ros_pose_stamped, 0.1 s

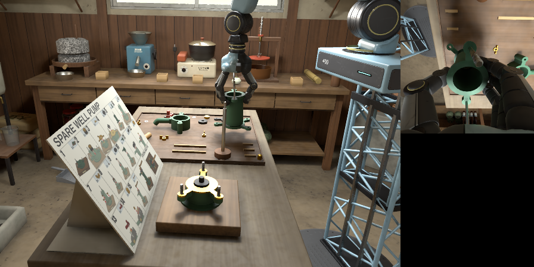R 456 -196 1042, 0 0 -100, 96 -29 0, 65, tips 0 -46 175, 30 27 178, 0 42 178, -30 31 179. Base. Camera 859 985 1392, -21 -90 -37, -98 21 2
pose: {position: {x: 0.4565, y: -0.1955, z: 1.0423}, orientation: {x: -0.803, y: -0.595, z: 0.000, w: 0.002}}
gripper: {position: 0.0647}
thumb: {thumb_x: 0.0000, thumb_y: -0.0457, thumb_z: 0.1749}
index: {index_x: 0.0303, index_y: 0.0270, index_z: 0.1784}
middle: {middle_x: 0.0000, middle_y: 0.0424, middle_z: 0.1785}
ring: {ring_x: -0.0303, ring_y: 0.0312, ring_z: 0.1790}
base: {forward: 0.0000, left: 0.0000, turn_left: 0.000}

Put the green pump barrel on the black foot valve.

pose: {position: {x: 0.4506, y: -0.1538, z: 1.0632}, orientation: {x: -0.821, y: -0.571, z: 0.002, w: -0.001}}
gripper: {position: 0.0503}
thumb: {thumb_x: 0.0000, thumb_y: -0.0183, thumb_z: 0.1691}
index: {index_x: 0.0303, index_y: 0.0120, index_z: 0.1734}
middle: {middle_x: 0.0000, middle_y: 0.0244, middle_z: 0.1745}
ring: {ring_x: -0.0303, ring_y: 0.0122, ring_z: 0.1731}
